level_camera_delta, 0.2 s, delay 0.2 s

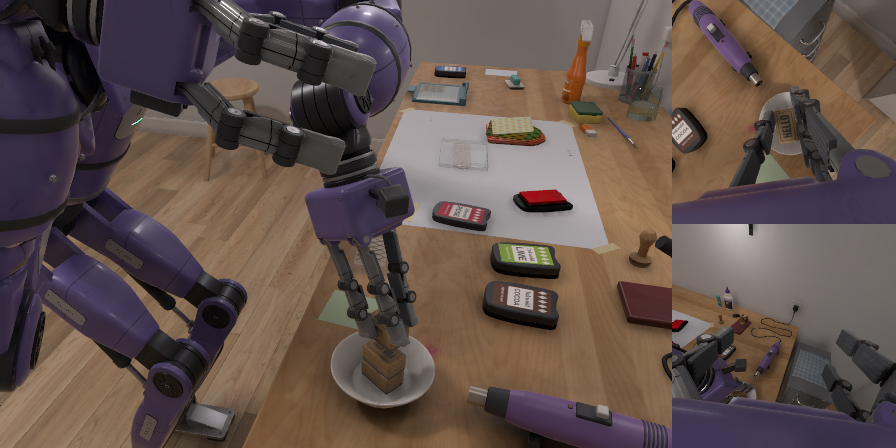R 14 117 385, 95 32 -3, -3 1 -100, 128. L 65 415 479, 28 90 -33, -77 0 -64, 29. Camera 533, 0 52 85, 100 0 0

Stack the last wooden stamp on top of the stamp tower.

R500500500 L500517500500500500471
